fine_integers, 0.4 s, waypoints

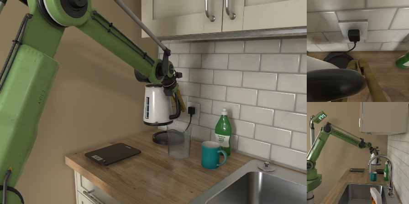R 936 204 200, 61 7 -79, 18 -98 5, 3. Camera -2 -562 470, 68 71 -19, 72 -70 0
93562,20399,20019,-29475,-3022,-10163,337

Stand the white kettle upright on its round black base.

97994,19810,14422,-29082,-3019,-9856,31
